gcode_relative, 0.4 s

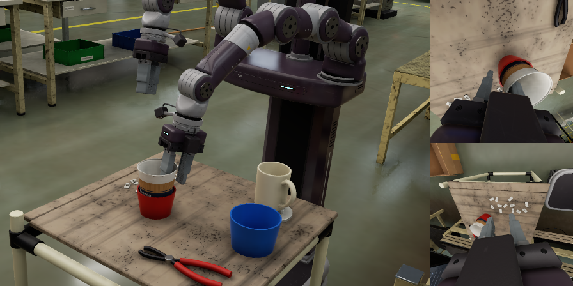R 523 -149 987, 28 11 -95, -94 -15 -29, 34. L 647 44 843, 21 -7 -97, 91 -34 22, 37. Camera 1551 730 1407, -78 -50 -38, -56 82 8

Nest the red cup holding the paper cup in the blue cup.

T1 G91 G1 X0.0 Y-0.1 Z0.0
T2 G91 G1 X2.7 Y-1.0 Z-14.0
